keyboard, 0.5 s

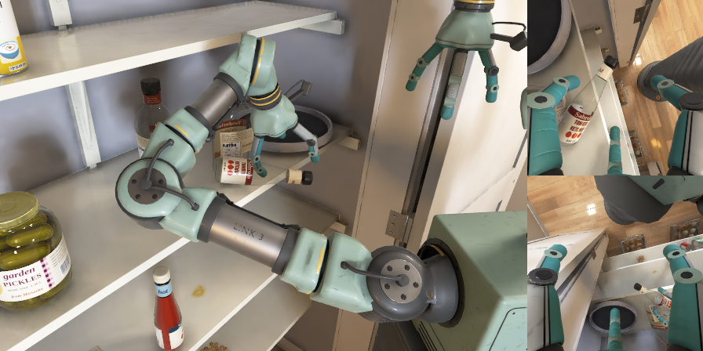R 344 247 708, 0 100 0, -99 0 -11, 142, tips 0 -82 147, 71 41 147, -71 41 147. L 56 399 762, 29 90 31, 88 -13 -45, 112, tips 0 64 146, 55 -32 147, -55 -32 147. Camera 509, 1 51 86, 100 -2 0

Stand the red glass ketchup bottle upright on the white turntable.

L> a24 f14 w17 k3 q2 j19
